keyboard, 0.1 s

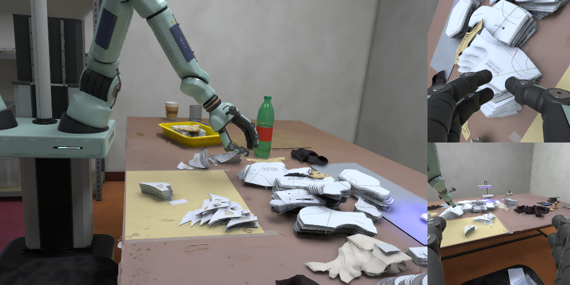R -592 150 815, 99 7 -11, -12 8 -99, 152, tips 0 -92 177, 15 90 178, -15 90 178. L 136 298 1139, 68 73 2, -56 54 -63, 17, tips 0 21 177, 15 -19 178, -15 -19 178. Camera 1182, 2 25 97, 100 -7 0

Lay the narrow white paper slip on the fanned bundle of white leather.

L> a5 r12 s2 e1 j2 z20 thumb 0 3 0 index 0 -4 0 middle 0 -4 0
